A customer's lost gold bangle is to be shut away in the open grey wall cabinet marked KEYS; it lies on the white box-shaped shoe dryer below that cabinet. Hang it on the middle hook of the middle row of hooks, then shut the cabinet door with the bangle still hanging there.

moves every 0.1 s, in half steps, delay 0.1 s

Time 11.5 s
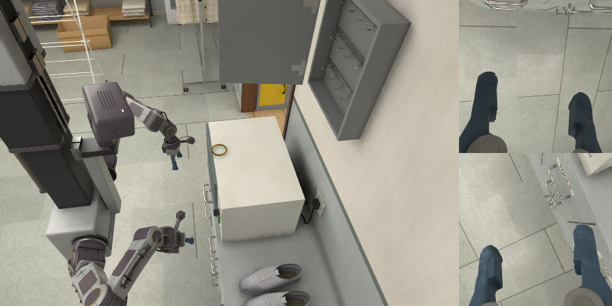C548 R457774390510590541600491496072e423718316 L443774483513598485492486401072e386716518

hold
R500498500 L500498500
R500492500e500494500 L500494500e500494500
R500484500e500484500 L500486500e500484500
R500476500e500474500 L500476500e500476500
R500468500e500466500 L500466500e500466500
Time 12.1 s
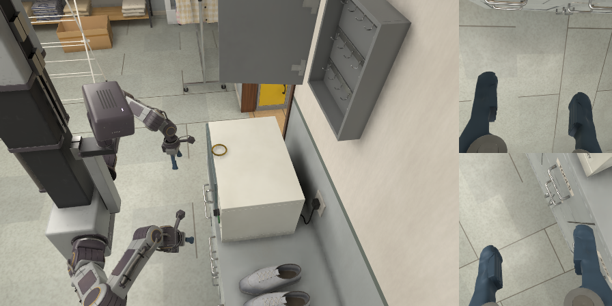C548 R457772390510590541600491496072e423718316 L443773483513598485492486401072e386715518

R500458500e500458500 L500458500e500458500
R500450500e500450500 L500448500e500450500
R500440500e498444500 L500440500e500444498
R500432500e498440502 L500432500e498440496
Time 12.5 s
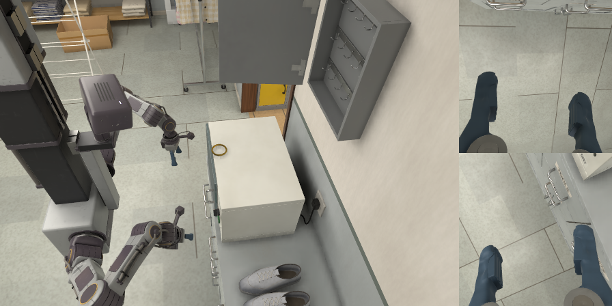C548 R457766390510590541600491496072e423711316 L443766483513598485492486401072e386709518

R500436500e498442500 L500436500e498440498
R500438500e500442500 L500438500e498440498
R500444500e500442500 L500444500e500442500
R500444500e500442500 L500444500e500442500
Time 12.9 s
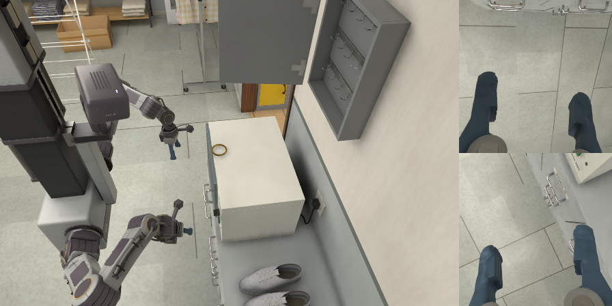C548 R457755390510590541600491496072e423702316 L443756483513598485492486401072e385700518

R500444500e500442500 L500444500e500444500
R500442500e500444500 L500442500e500444500
R500444500e500444500 L500444500e500444500
R500444500e500444500 L500444500e500444500
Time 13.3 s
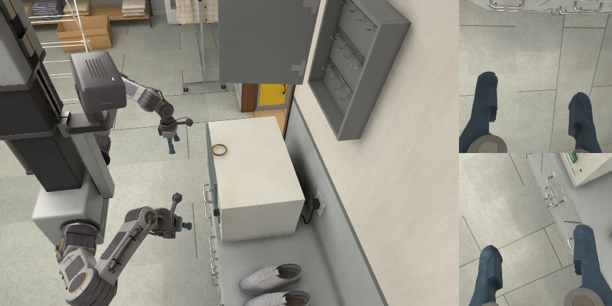C548 R457745390510590541600491496072e423691316 L443746483513598485492486401072e385688518

R500446500e500444500 L500444500e500444500
R500446500e500444500 L500446500e500444500
R500442500e500444500 L500444500e500444500
R500442500e500444500 L500444500e500444500
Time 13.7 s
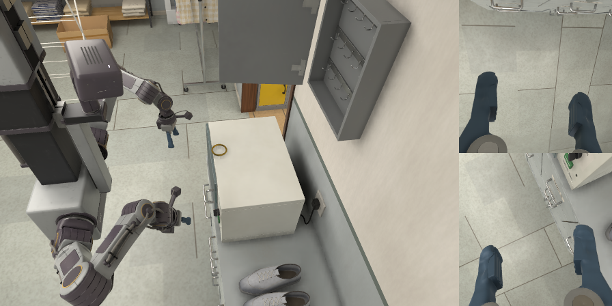C548 R457738390510590541600491496072e423684316 L443738483513598485492486401072e385682518

R500444500e500444500 L500444500e500444500
R500446500e500444500 L500444500e500444500
R500446500e500444500 L500446500e500444500
R500446500e500444500 L500446500e500446500
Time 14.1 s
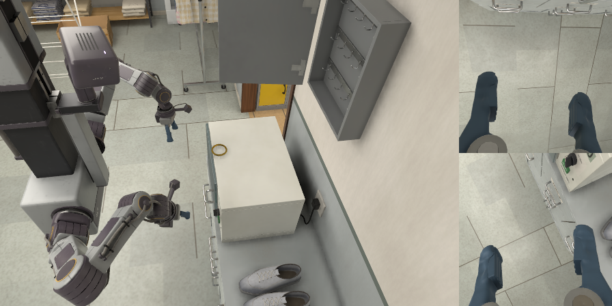C548 R457728390510590541600491496072e423673316 L443728483513598485492486401072e385671518

R500446500e500446500 L500446500e500446500
R500446500e502446500 L500446500e500446500
R500444500e500444500 L500444500e500444500
R500444500e500444500 L500444500e500444500
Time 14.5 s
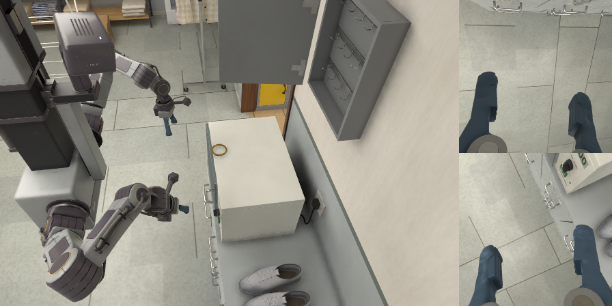C548 R457719390510590541600491496072e423664316 L443720483513598485492486401072e385662518

R500442500e500444500 L500442500e500444500
R500444500e500444500 L500444500e500444500
R500444500e500444500 L500444500e500444500
R500444500e500444500 L500444500e500444500
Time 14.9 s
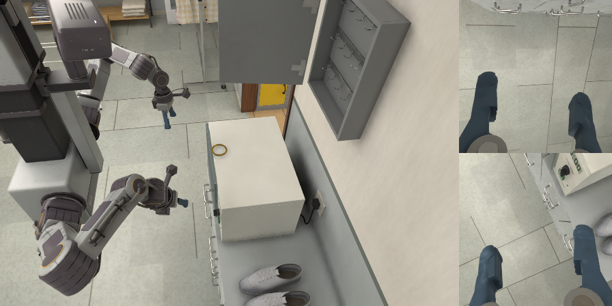C548 R457711390510590541600491496072e423658316 L443712483513598485492486401072e385655518

R500444500e500444500 L500444500e500444500
R500444500e500444500 L500444500e500444500
R500446500e502444500 L500446500e502446500
R500444500e500444500 L500444500e500444500
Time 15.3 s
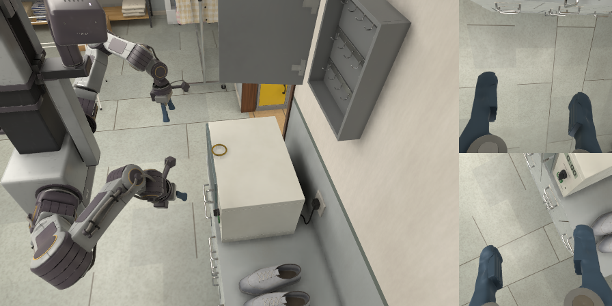C548 R457702390510590541600491496072e423649316 L443703483513598485492486401072e385646518

R500444500e500444500 L500444500e500444500
R500446500e500444500 L500446500e500444500
R500446500e500444500 L500446500e500444500
R500444500e500444500 L500444500e500444500
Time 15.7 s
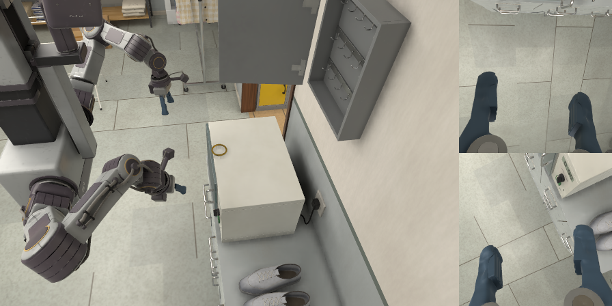C548 R457693390510590541600491496072e423638316 L443693483513598485492486401072e385635518

R500446500e502446500 L500446500e500446500
R500452500e502448500 L500452500e502448502
R500460500e504452498 L500460500e502454504
R500470500e504462498 L500470500e502464502
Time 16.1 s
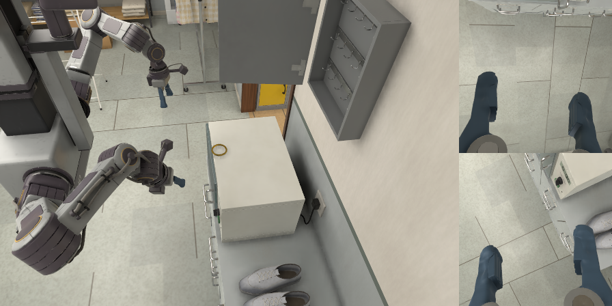C548 R457685390510590541600491496072e423629316 L443685483513598485492486401072e385627518

R500478500e502476500 L500478500e502476502
Le500488500
hold
hold
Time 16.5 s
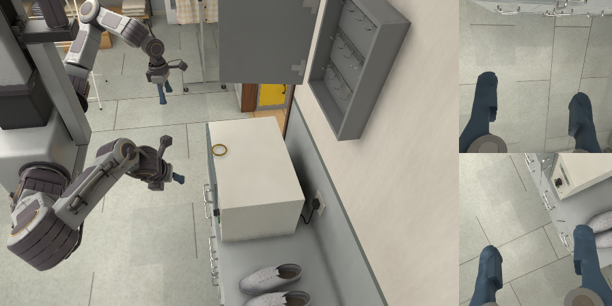C548 R457682390510591541600491496072e423627316 L443683483513598485492486401072e386624518

hold
hold
B501501500
B506505500
B515513500
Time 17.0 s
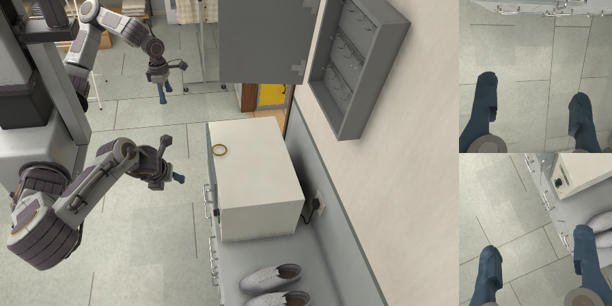C548 R457682390510591541600491496072e423627316 L443683484513598485492486401072e386624518

B525523500
B533531500
B539536500
B544540500
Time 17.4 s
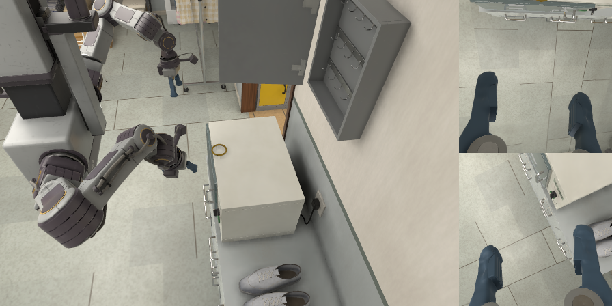C548 R469682405510590541600491496072e435627331 L455683498513598485492486401072e398624533

B546542500
B545541500
B542538500
B537533500
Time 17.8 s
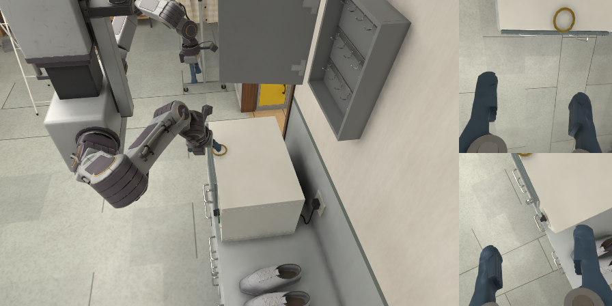C548 R486682425510590541600491496072e452627351 L471682519513598485492486401072e414624554

B530527500
B521519499
B511510499
hold
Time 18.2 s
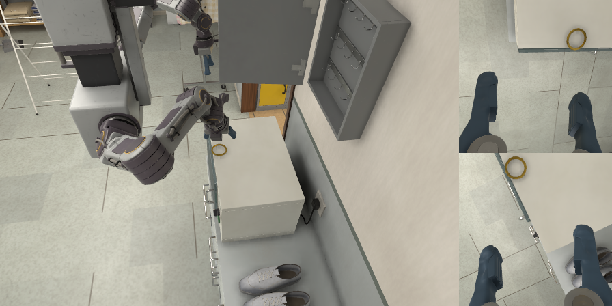C548 R494682436510590541600491496072e460626362 L480682530513598485492486401072e423624564

hold
hold
hold
hold
R500520516500506500460
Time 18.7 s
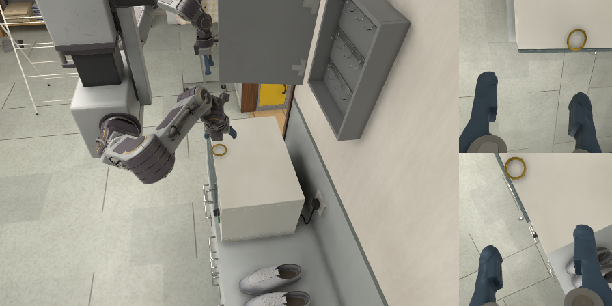C548 R494682435510590541600491496072e459627361 L480683529513598485492486401072e422624564

R503544532500514502460
R503576555502524504460
R503598571502532504464
R504612581504538504500
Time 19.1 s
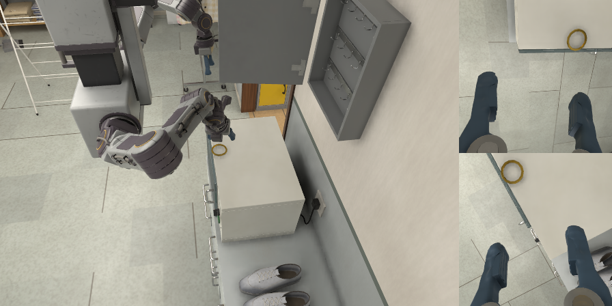C548 R494689441512591540599492488054e463627365 L480683529513598485492486401072e422624564

R504618587504540504500
R504620587504540504500
R501622589504540504500
R501622589504542504500
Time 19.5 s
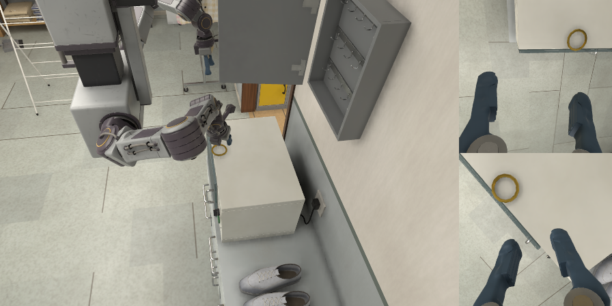C548 R496710456518591537593496465031e479631385 L480683529513598485492486401072e422624564

R501622589504542502500e558576624
R501620589504540502500
R502614585504538502500
R501598572504532502500
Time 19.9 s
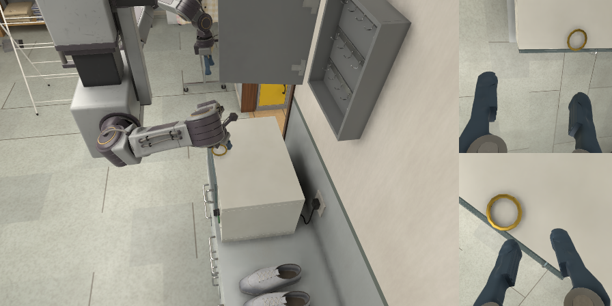C548 R496730469524591533583498445031e487644404 L480683529513598485492486401072e422624564

R501576556504526502500
R498548536
hold
hold
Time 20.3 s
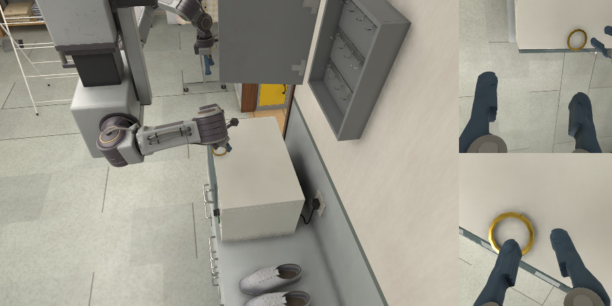C548 R496739477526591532577500436031e488652414 L480682529513598485492486401072e422624564

hold
hold
hold
R501516508
R501530514
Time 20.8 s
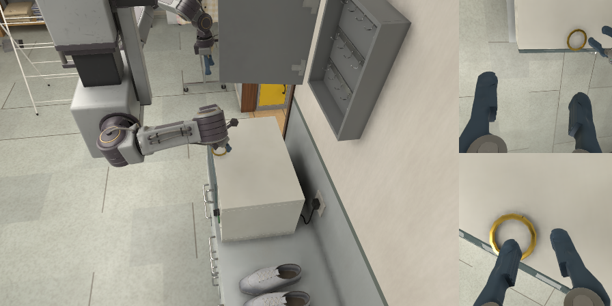C548 R496740477527591532577500436031e488652414 L480682529513598485492486401072e422624564

R500542518500498500500
R498544518
R499542512
R499538508
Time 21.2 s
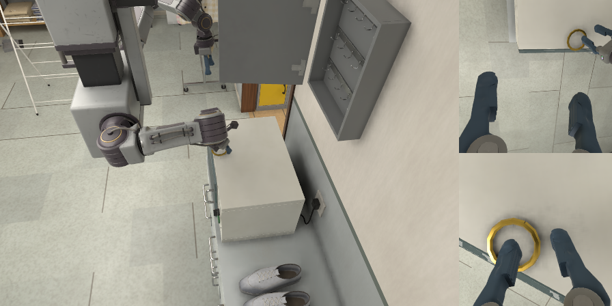C548 R496747480526591532577500436031e488658418 L480682529513598485492486401072e422624564

R500534504
R500530502
hold
R500512500
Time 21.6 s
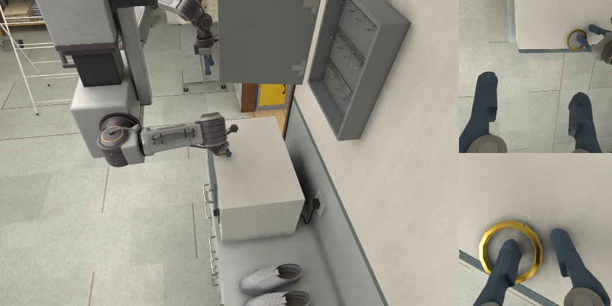C548 R496751480526591532577500436031e488661419 L480682529513598485492486401072e422624564

R500508500500500500490
R500506500500500500490
R500506500500500500490
R500506500500500500490
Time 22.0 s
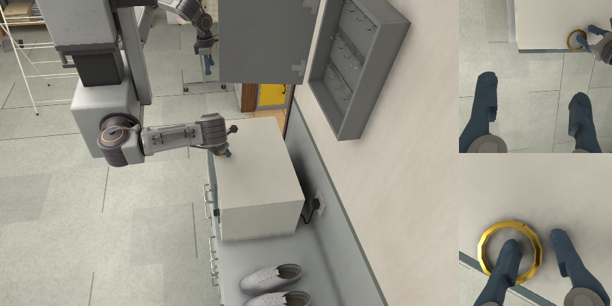C548 R496751480527591532577500436027e487661419 L480682529513598485492486401072e422624564

R500506500500500500477
hold
hold
hold
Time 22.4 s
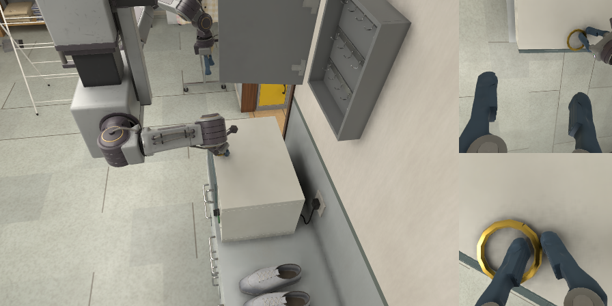C548 R496752480527591532577500436010e488661419 L480683529513598485492486401072e422624564

hold
hold
R500502500
R500490500
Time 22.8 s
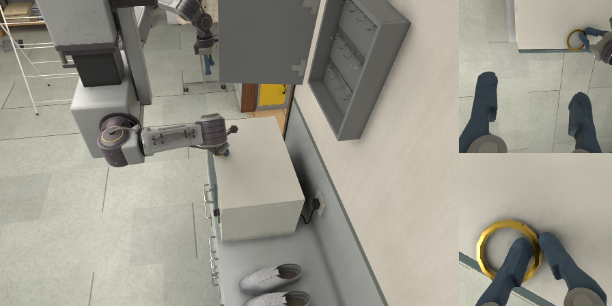C548 R496752480527591532577500436009e488661419 L480682529513598485492486401072e422624564

R500472500
R500454500
R500448502
R502446502
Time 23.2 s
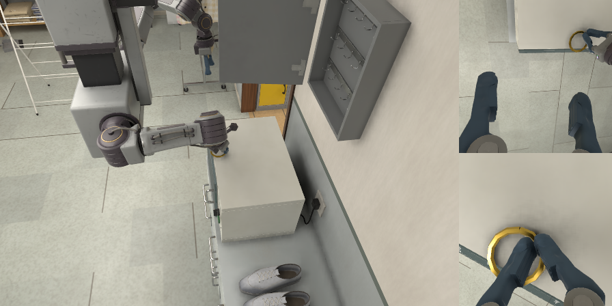C548 R496746480527591532577500436000e488657418 L480682529513598485492486401072e422624564

R500462500
hold
hold
hold
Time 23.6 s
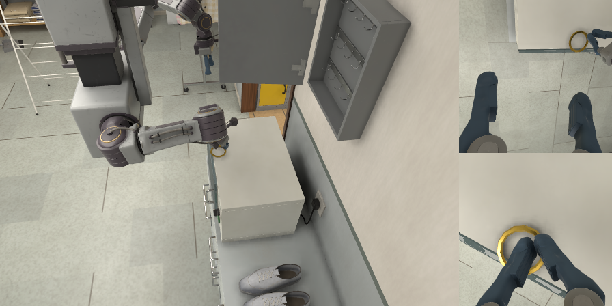C548 R496741480527591532577500436000e487654417 L480682529513598485492486401072e422624564

hold
R500500500500500500530
hold
hold
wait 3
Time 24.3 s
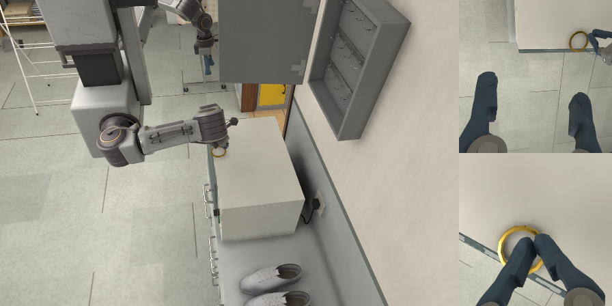C548 R496741480527591532577500436004e487654417 L480682529513598485492486401072e422624564

hold
hold
hold
hold
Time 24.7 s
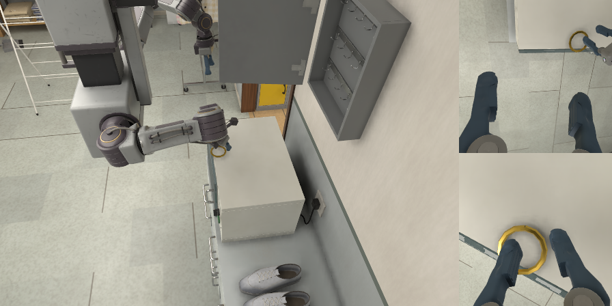C548 R496741480527591532577500436030e487654417 L480682529513598485492486401072e422624564

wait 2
R497518494
R493536487
R493546485
R495544489
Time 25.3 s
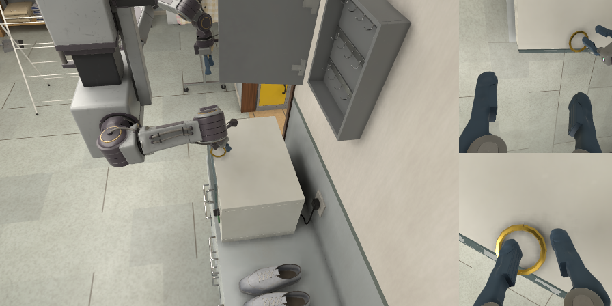C548 R496745479527591532577500436030e488657417 L480682529513598485492486401072e422624564

R497542494
R496538498
R498526498
hold
